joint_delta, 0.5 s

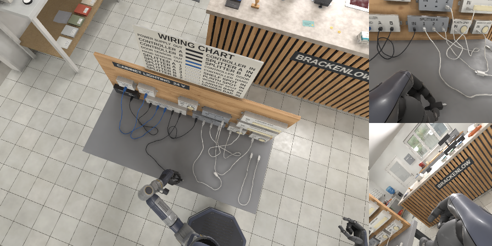R joints 84 28 -22 71 95 -97 2, 398 -444 180, 34 93 -14, 94 -35 0, 18, tips 15 23 124, 15 70 125, 6 43 74, -10 40 66, -22 39 60. L joints 88 17 -23 86 60 -103 -32, 333 412 43, 8 -63 -77, -99 -12 0, 1, tips 16 -35 123, 16 -58 124, 6 -44 65, -10 -41 58, -22 -40 52. Torso joints 668. Base. Camera 248 350 1402, 30 10 -95, 34 -94 0

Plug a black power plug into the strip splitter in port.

R500500500500500500500499t500499500i500500500m500500500r500500499l500500500 L429451501666423645774499t501488496i502511496m500499498r499497498l500499499 B500500500
